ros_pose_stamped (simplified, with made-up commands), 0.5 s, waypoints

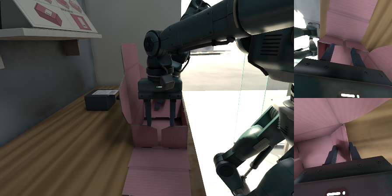R 502 46 60, 39 3 -92, 1 -100 -2, 37. L 481 255 87, 1 0 -100, 100 1 1, 52. Base. Camera 453 685 303, 14 -94 -32, -99 -13 -5
right_pose: {position: {x: 0.5024, y: 0.0457, z: 0.0602}, orientation: {x: -0.980, y: -0.005, z: -0.198, w: 0.013}}
right_gripper: {position: 0.0371}
left_pose: {position: {x: 0.4806, y: 0.2546, z: 0.0873}, orientation: {x: 0.702, y: 0.712, z: 0.004, w: 0.003}}
left_gripper: {position: 0.0521}
base: {forward: 0.0000, left: 0.0000, turn_left: 0.000}

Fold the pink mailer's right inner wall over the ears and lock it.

right_pose: {position: {x: 0.5046, y: 0.0398, z: 0.0291}, orientation: {x: -0.977, y: -0.003, z: -0.212, w: 0.001}}
right_gripper: {position: 0.0223}
left_pose: {position: {x: 0.4810, y: 0.2558, z: 0.0784}, orientation: {x: 0.703, y: 0.712, z: -0.001, w: -0.002}}
left_gripper: {position: 0.0527}
